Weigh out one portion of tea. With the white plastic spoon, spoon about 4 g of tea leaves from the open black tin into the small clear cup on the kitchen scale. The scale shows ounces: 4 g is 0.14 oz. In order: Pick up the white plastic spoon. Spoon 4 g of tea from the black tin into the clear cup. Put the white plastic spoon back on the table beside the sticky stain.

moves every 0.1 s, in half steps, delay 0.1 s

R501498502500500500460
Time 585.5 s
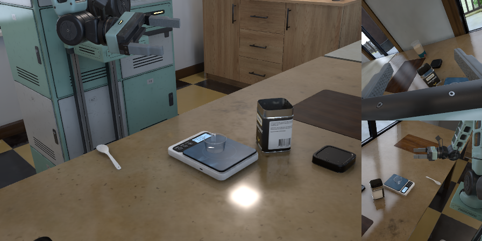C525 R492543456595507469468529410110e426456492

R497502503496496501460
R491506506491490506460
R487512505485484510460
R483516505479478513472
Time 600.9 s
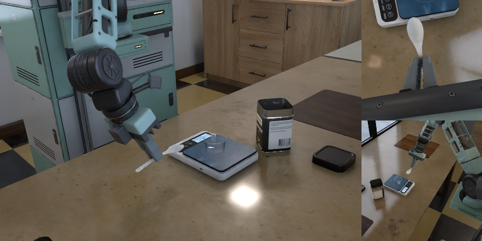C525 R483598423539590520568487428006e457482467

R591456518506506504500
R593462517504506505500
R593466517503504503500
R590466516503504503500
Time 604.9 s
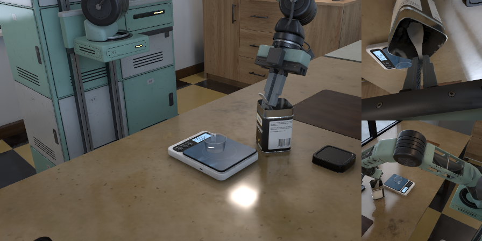C525 R547586453468588466573500432006e522486529

R506506510511500489500
R505500507516500485500
R501496504519500482500
R497494499523500478500
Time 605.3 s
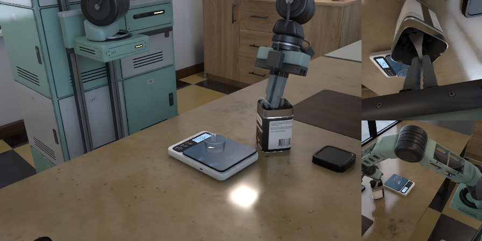C525 R548587454476594474573500432006e520483525

R494492496526500474500
R491492493526500474500
R491492493528500474500
R491494493528500474500
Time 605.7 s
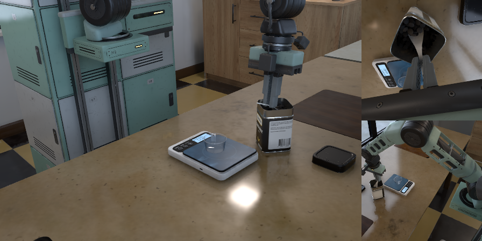C525 R547586453493600493573500432006e510477513

R491494493528500474500
R491494495528500474500
R492494497528500474500
R495494498528500474500
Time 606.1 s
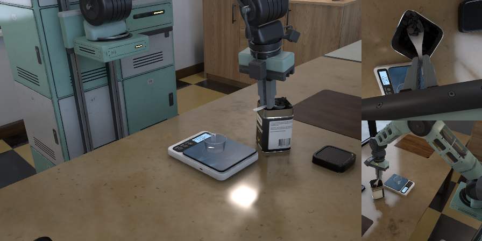C525 R545585451513598514573500432006e499474498

R495494498526500474500
R496494500520500479500
R497494499516500485500
R501496502510500492500
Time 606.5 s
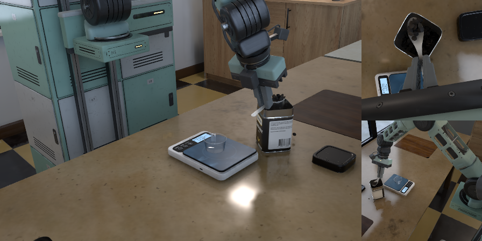C525 R545584450529591531574500432006e490476486

hold
hold
hold
hold
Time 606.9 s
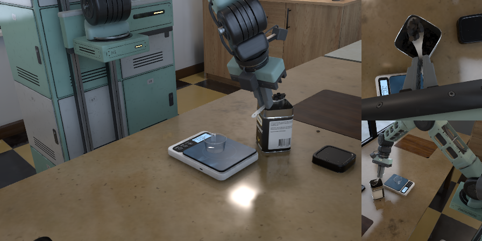C525 R545584450531589534574500432006e488477484

hold
hold
hold
R483496500499508498500
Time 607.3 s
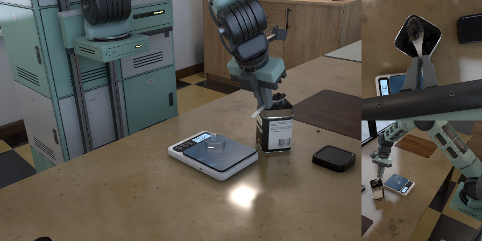C525 R545584450531589534574500432006e488477484

R462496498501518497500
R447496495503526497500
R439498494503532497500
R436504495502534499500
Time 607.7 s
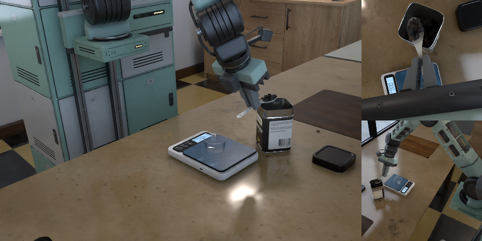C525 R536584449537588530563500422006e483474484

R436508495501536502500
R438512496498534507500
R444514499497530510500
R446516500497530508500
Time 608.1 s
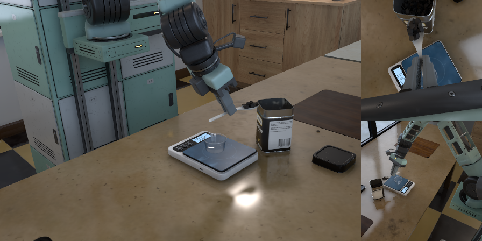C525 R522586448541589519540501408006e475468485

R448516499498530507500
R448516499499530509500
R451516500497530510500
R452516499497530508500
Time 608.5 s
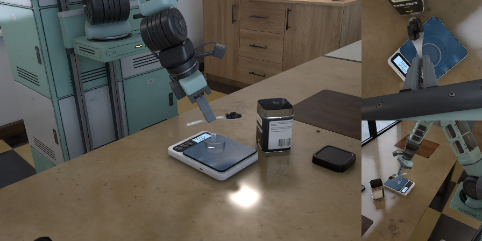C525 R511590447539592509518502402006e472466486

R452516499497530508500
R452516499497530510500
R459514499499528513500
R474506500500520522500
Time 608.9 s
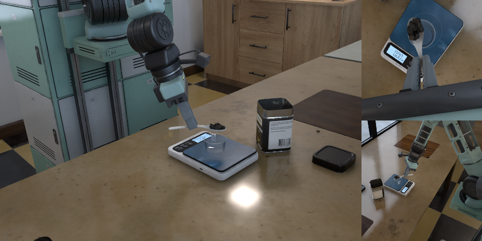C525 R501594446534594499495500400006e469464486

R491496504503510529500
R501490502503502535500
R504488500504500537500
R507486502504500537500
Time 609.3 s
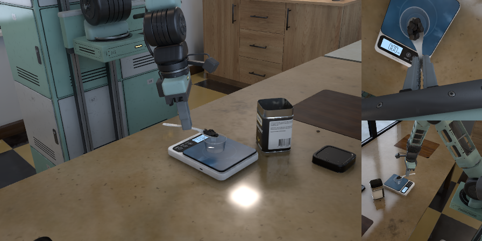C525 R499594446512599499489500401006e483465494

R507484502504500537500
R509482501504500537500
R511480500503500535500
R511480500503500535500
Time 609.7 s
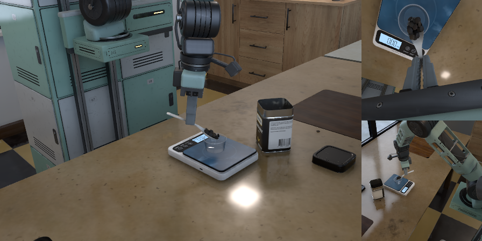C525 R501590446485599502488500401006e501472505

R511482500504500537500
R513484501504500537500
R513484501503500535500
R515486500503500535500
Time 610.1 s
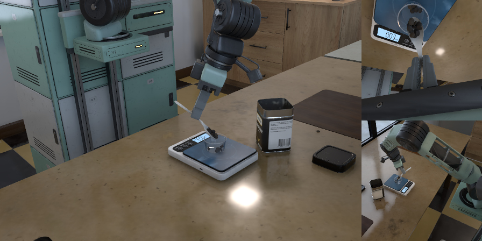C525 R504587446458591505488500401006e514482511

R517488500503500535500
R517488500506500536500
R517488500505500535500
R517490500505500535500
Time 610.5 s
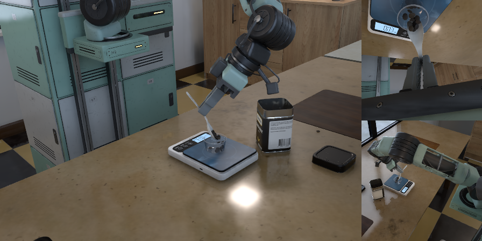C525 R508584445435576508488500401006e522495512

R517492500504500533500
R513496499502500527500
R508496499501500519500
R504496500502500510500
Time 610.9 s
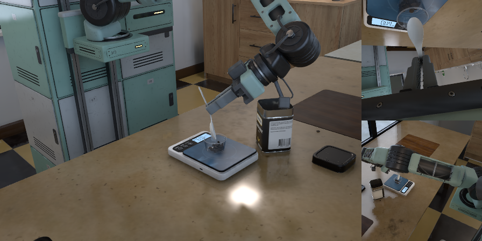C525 R511583445420560509488499401006e527509510

R501498502501500504500
hold
hold
R496486501498500490500
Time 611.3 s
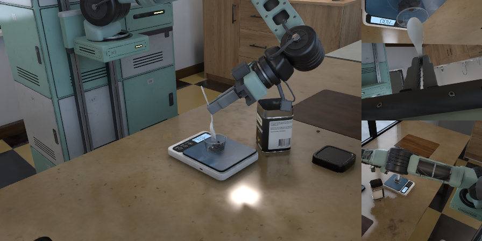C525 R512583445418557509488500401006e527512509

R493474503499498481500
R500470504502488478500
R510474504502478478500
R516476502503470480500
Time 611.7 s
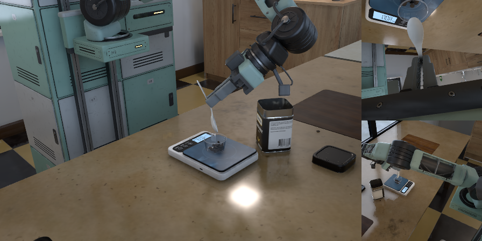C525 R511578445426567505494502400006e526503512

R518478502506468483500
R522482502507466484500
R524482501505466485500
R525482503505468485500
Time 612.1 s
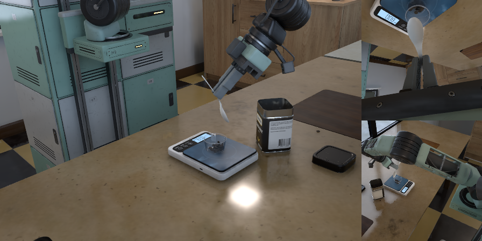C525 R516574445436577491519505402006e523491519

R524484501505468485500
R529484502504466483500
R536484503504466483500
R541486505507468484500
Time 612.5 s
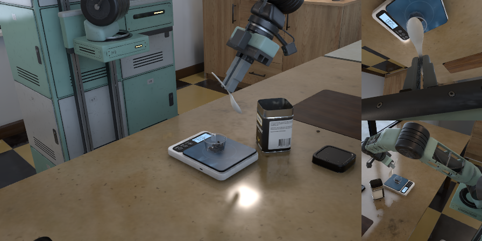C525 R522571445450584479544504410006e518482523

R548488507507468484500
R563490512505466485500
R573496516505468485500
R565514517503474490500
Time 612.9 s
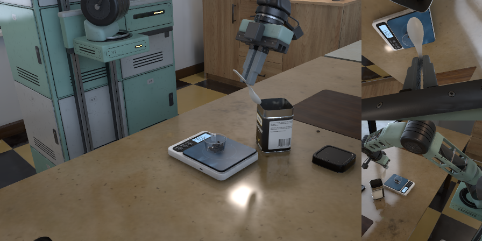C525 R535569447465590473565502424006e514475525

R547530511499482496500
R526544507496490500500
R509548505494496502500
R504540509495500504500
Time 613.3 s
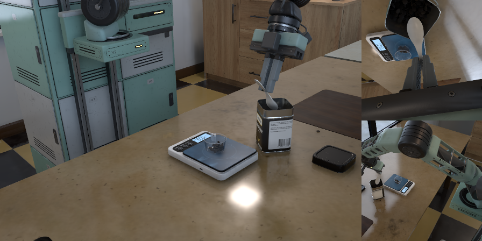C525 R543577449471590468574500432006e517478526

R507528512
R510522513
R510520513
R510518515
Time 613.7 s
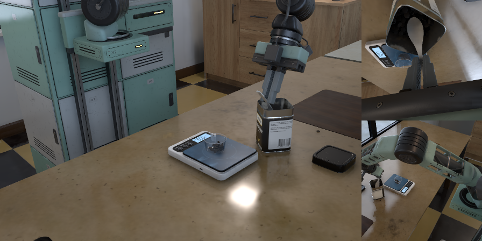C525 R545583451469589467574500432006e521483528

R510514513503500497500
R509508512506500493500
R506504509509500490500
R505500507516500485500
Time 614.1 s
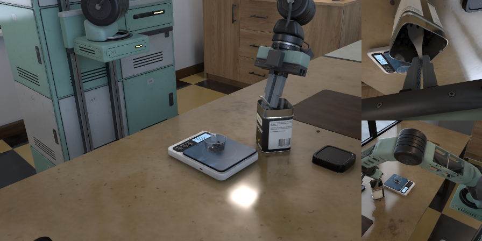C525 R548587454472591470574500432006e521485528

R499498503519500482500
R496496500522500479500
R495494498525500477500
R493492494526500474500
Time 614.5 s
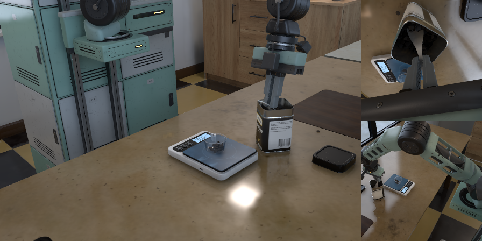C525 R548587454485598484574500432006e515479519

R491494493528500474500
R491494493528500474500
R493494494526500474500
R494492496526500474500
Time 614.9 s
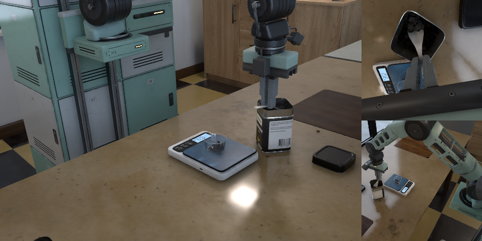C525 R546586452504600504574500432006e504475505

R491492495528500474500
R494494496527500476500
R495494498525500477500
R496494500522500479500
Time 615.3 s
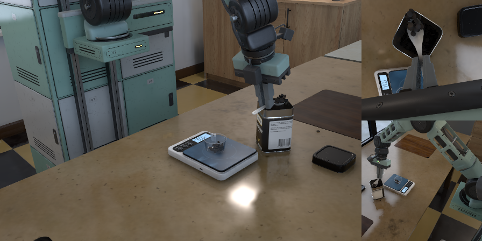C525 R545585451522594524574500432006e494475492

R498494501516500485500
R501496502508500493500
hold
hold
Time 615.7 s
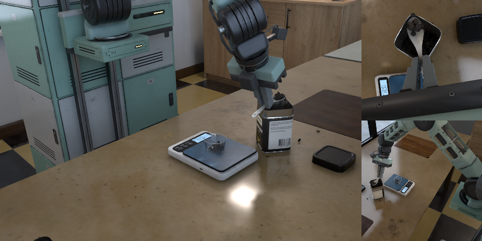C525 R545584450531589533574500432006e488477485

hold
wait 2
R499498503
hold
R489498500502504499500
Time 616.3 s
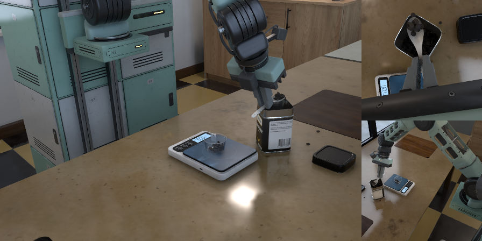C525 R545584450531589533574500432006e488477485

R473498498503514497500
R455496496503522497500
R443496497503530497500
R436500495502534499500
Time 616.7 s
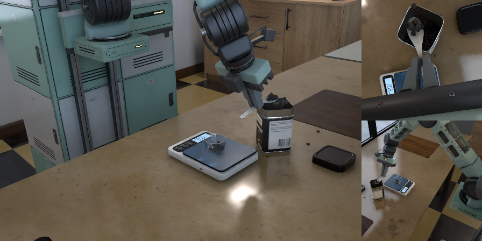C525 R538584449536588531565500424006e484475484

R436506495501534502500
R438510496500534504500
R441514498498532507500
R445516498498530507500
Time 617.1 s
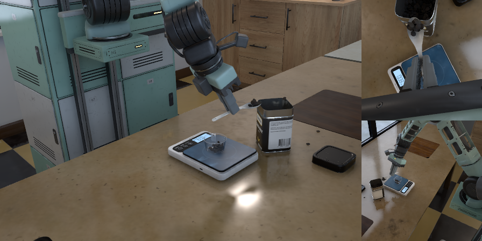C525 R524586448542589521543501410006e476469485

R448516499497530508500
R448516499497530510500
R448516499497530510500
R452516499498530507500
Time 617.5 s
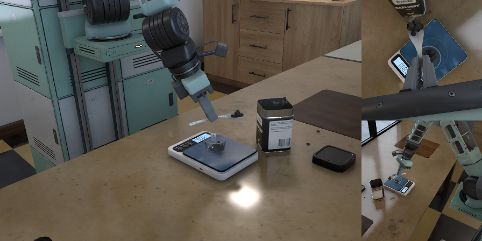C525 R512590447540591510521502402006e472466486

R453516501498530507500
R455516501497530510500
R454516499498530512500
R466510501500524515500
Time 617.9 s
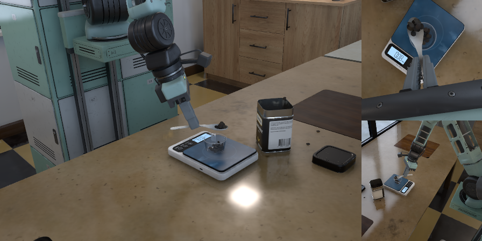C525 R502594447535594500498501400006e470465486

R482500503501514525500
R496492501502504533500
R503488501504500537500
R506486500504500537500
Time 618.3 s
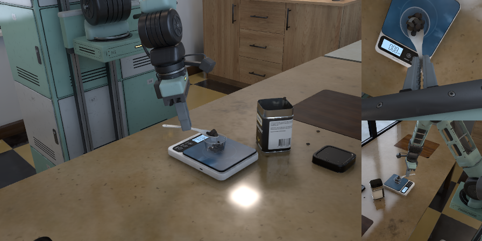C525 R499594446516599499489501401006e480465492

R507486502504500537500
R509484501504500537500
R509480501503500535500
R511480500503500535500
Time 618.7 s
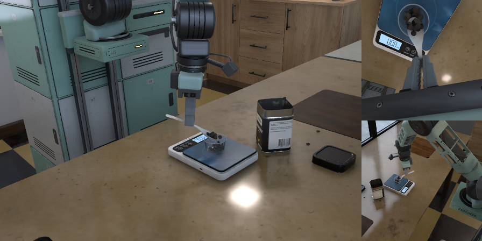C525 R500591446488599502488501401006e499471503

R513482499504500537500
R513482501504500537500
R513484501503500535500
R515486500503500535500
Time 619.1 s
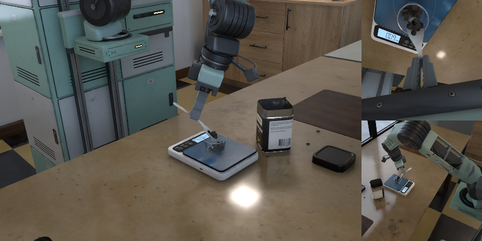C525 R503587446462592505488500401006e513481510

R515486500503500535500
R517486500504500537500
R517488500505500535500
R517492500505500535500
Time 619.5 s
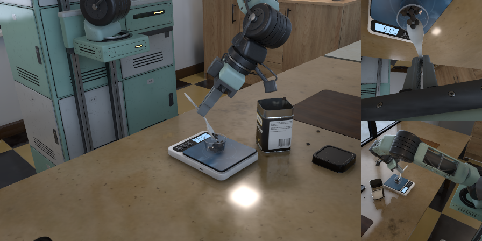C525 R507585445438578507488500401006e522494512

R517492500503500535500
R515492500504500531500
R511494500503500525500
R506498500501500514500
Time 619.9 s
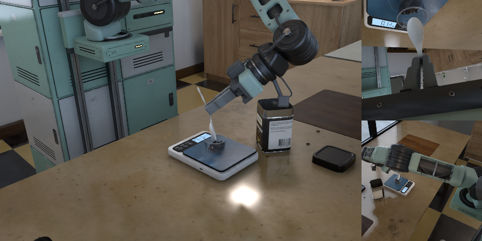C525 R511583445421561509488500401006e527508511

R503498501502500506500
hold
hold
hold
R494488502498500490500
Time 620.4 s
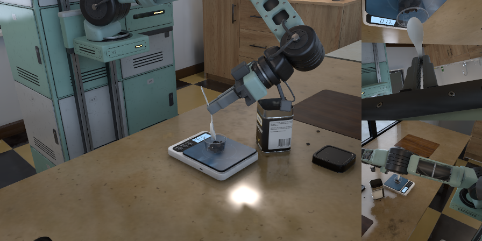C525 R511583445419557510488500401006e527512509

R486476503499498481500
R464476506504490477500
R438488507510482477500
R420496510515476479500
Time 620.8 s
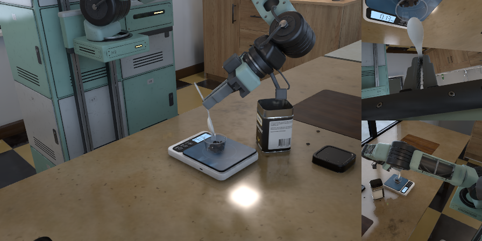C525 R508580445425566508491502400006e525502512

R414500510517474483500
R416504510518472484500
R418506509517472483500
R425508506519474482500
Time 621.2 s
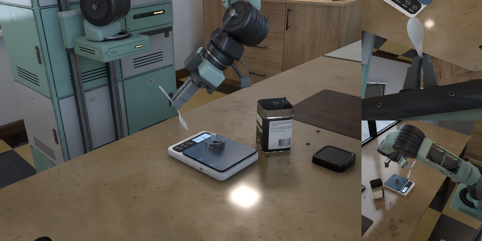C525 R490580447434575503512515402006e518486513

R434508502519474484500
R446510500518472484500
R454512499517472483500
R462514496519474482500
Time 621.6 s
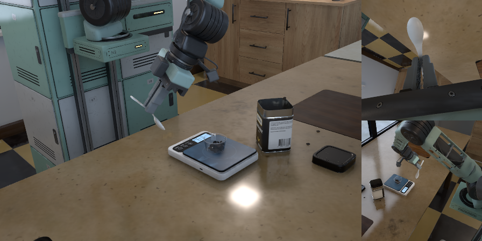C525 R475583447444583502534525409006e508476508

R466516496519474484500
R471518497518472484500
R474518495517472483500
R477518496519474482500
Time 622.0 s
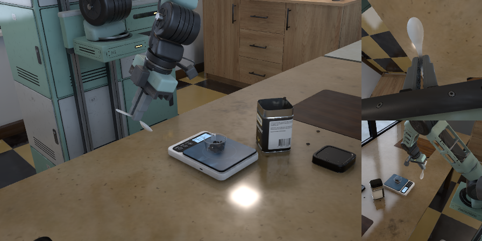C525 R468587446454589503555532423006e497471501

R479518495519474482500
R481520495518472484500
R481518497518474484500
R484518498519474482500
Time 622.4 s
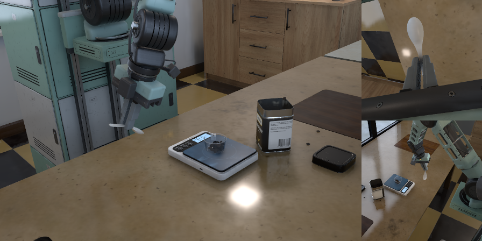C525 R463591444465593508574533441006e486469492

R485520500519472482500
R486520501517472483500
R486520501517474483500
R486520501519474482500
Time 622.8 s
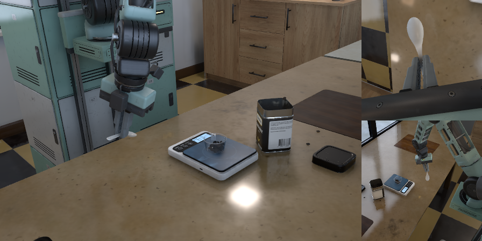C525 R460596444474596515588529462006e476470484

R486520503519472484500
R487518505519472484500
R490518506517472483500
R490520508517474483500
